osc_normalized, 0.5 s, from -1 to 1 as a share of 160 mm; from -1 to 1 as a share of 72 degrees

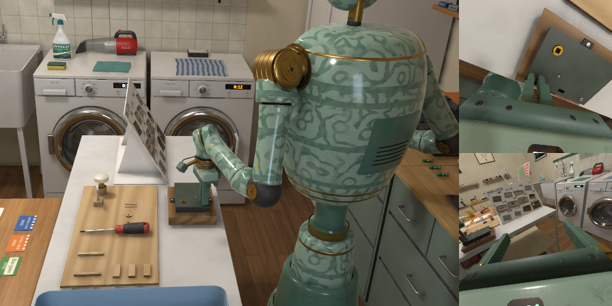R 332 -237 196, 80 58 -14, 58 -81 -1, 110. L 259 297 71, 0 0 -100, 97 -24 0, 8. Base. Camera -981 1098 910, 74 -53 -41, -56 -83 6

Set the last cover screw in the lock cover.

[0.000, 0.000, 0.000, 0.000, 0.000, 0.000, -1.00, -0.001, 0.000, 0.002, 0.004, 0.003, -0.809, 0.90, 0.000, 0.000, 0.000]
